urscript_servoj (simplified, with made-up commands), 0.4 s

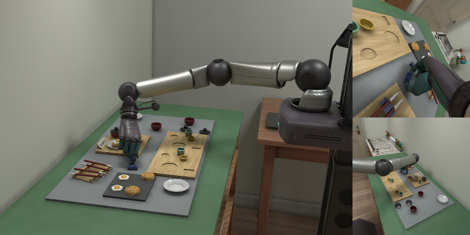R joints 21 97 82 47 -51 77 -103, 653 139 28, 12 7 -99, -49 87 0, 19, tips 15 22 124, 15 69 125, 6 44 73, -10 40 66, -21 39 59. Torso joints 775. Base. Camera 211 1467 689, 20 -92 -34, -98 -22 3
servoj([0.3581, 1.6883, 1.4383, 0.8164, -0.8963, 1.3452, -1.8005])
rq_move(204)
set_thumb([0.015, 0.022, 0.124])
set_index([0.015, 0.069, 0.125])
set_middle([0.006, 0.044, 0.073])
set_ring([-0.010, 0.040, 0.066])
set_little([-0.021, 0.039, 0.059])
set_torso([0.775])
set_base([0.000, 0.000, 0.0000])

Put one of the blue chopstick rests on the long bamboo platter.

servoj([0.4322, 1.6483, 1.4327, 0.9604, -0.8872, 1.2673, -1.6509])
rq_move(245)
set_thumb([0.015, 0.030, 0.123])
set_index([0.016, 0.061, 0.124])
set_middle([0.006, 0.044, 0.068])
set_ring([-0.010, 0.040, 0.061])
set_little([-0.020, 0.039, 0.056])
